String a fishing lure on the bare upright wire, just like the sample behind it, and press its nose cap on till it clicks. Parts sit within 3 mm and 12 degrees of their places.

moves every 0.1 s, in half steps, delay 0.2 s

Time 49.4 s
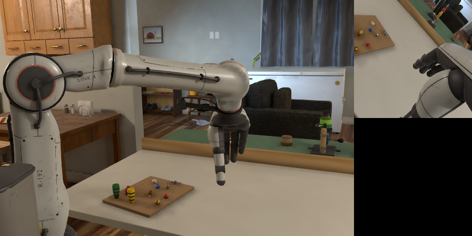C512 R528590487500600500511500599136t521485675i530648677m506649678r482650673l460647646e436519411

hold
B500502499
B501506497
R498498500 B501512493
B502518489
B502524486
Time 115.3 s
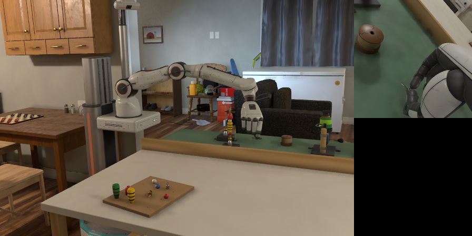C512 R599631704500600500496500400000t525553655i526578657m509562595r486559585l470558577e499545771

R484456506
R472430512500504500500
R462414516500508500500
R458406518500510500500
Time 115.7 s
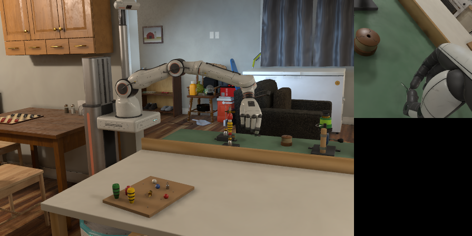C512 R597625705500600500495500400000t525553655i526578657m509562596r486559585l470558577e498541772

R454404520500510502500
R450404522502512502500
R446406522502512502500
R442410524500512502500i501497499m500500499
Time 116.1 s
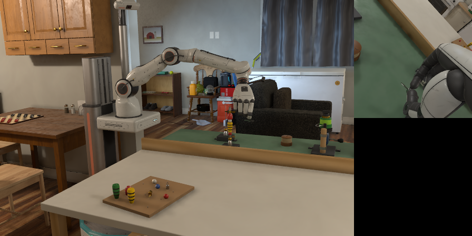C512 R588605709501600499488499401000t525553655i526578657m509562596r486559585l470558577e491524775

R438412526500512502500r500501499
R432416528502514502500t500503498m500500498l500500499
R428424528502512502500r500501498
R426444530502508504500
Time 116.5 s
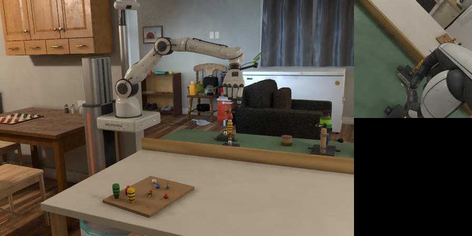C512 R578588714501600499481499402000t525553655i526578657m509562596r486559585l470558577e481510779

R426464530500506504500
R440490524
R458506516
R478510506502502502500
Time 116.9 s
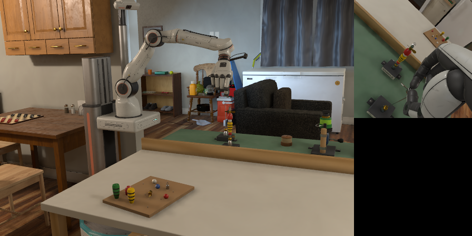C512 R563576720501600499474500403000t525553654i527578657m510562594r486559584l469558576e468498784

Rt500503499
R496498500t500502499m500500501r500500501l501500501
hold
R498498500m500500502
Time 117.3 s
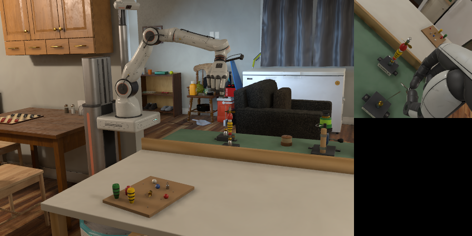C512 R557578722501600500473500404000t525553654i527578657m510562594r486559584l469558576e463495786

R506506496r500499501
R510514492
R510520492
R504518496
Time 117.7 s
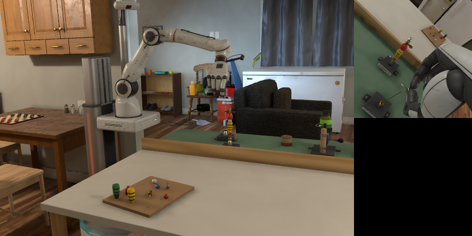C512 R558579722500600500473500404000t525553654i527578657m510562596r486559585l470558577e464495785

R500514500
R498512502
R498510502
R498508502
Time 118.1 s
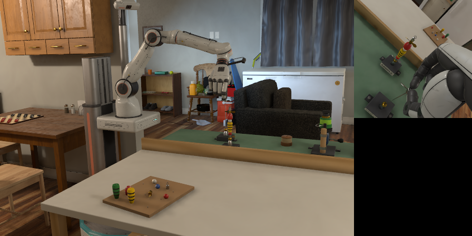C512 R560583721500600500473500404000t525553654i527578657m510562596r486558585l470558577e467497784

hold
hold
hold
R498504502t501505499i500495498
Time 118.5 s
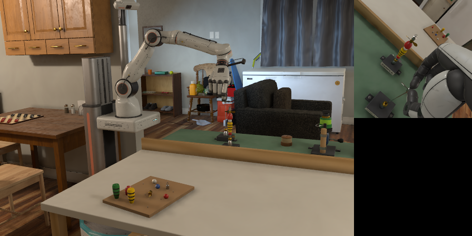C512 R560584721500600500473500404000t524553654i527578657m510562596r486558585l470558577e467497784

R500506504t502507498i501493497m500501498r499501498l500500499
R500508504t501508497i501492496m500500496r499501497l500501497
R498512502m500500496r500501496
Rm500500496r500501497l500501497
Rm500501497r500501497
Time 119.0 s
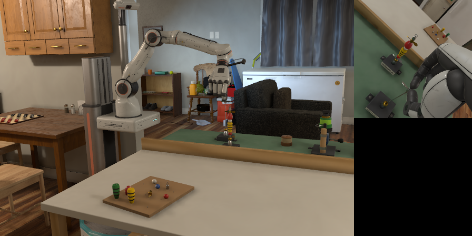C512 R560584721501600500473500404000t524553655i526578657m510563594r486559584l469558576e467497785

hold
hold
R500508502t502510496m500501499r500501499
R500508500i502491496
